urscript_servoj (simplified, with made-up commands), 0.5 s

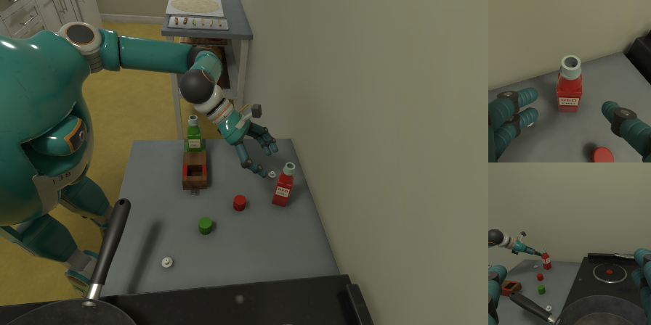R joints 17 58 75 120 -62 80 -100, 353 -412 350, 77 64 -7, 64 -77 -6, 126, tips 0 -75 146, 12 74 147, -12 74 147. L joints 91 51 -50 111 -140 90 -22, 628 106 140, 75 -3 -66, -4 -100 -1, 65, tips 0 42 146, 12 -40 147, -12 -41 147. Torso joints 415. Base. Camera 654 -358 594, -12 69 -72, 96 26 9
right: servoj([0.2973, 1.0048, 1.3114, 2.0918, -1.0863, 1.3999, -1.7404])
right: rq_move(0)
right: set_thumb([0.000, -0.075, 0.146])
right: set_index([0.012, 0.074, 0.147])
right: set_middle([-0.012, 0.074, 0.147])
left: servoj([1.5843, 0.8977, -0.8736, 1.9427, -2.4412, 1.5653, -0.3890])
left: rq_move(123)
left: set_thumb([0.000, 0.042, 0.146])
left: set_index([0.012, -0.040, 0.147])
left: set_middle([-0.012, -0.041, 0.147])
set_torso([0.415])
set_base([0.000, 0.000, 0.0000])

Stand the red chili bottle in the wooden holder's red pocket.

left: servoj([1.5555, 0.8677, -0.9074, 1.8629, -2.4956, 1.4947, -0.3998])
left: rq_move(155)
left: set_thumb([0.000, 0.031, 0.145])
left: set_index([0.012, -0.031, 0.146])
left: set_middle([-0.012, -0.031, 0.146])
set_base([0.000, 0.000, 0.0001])
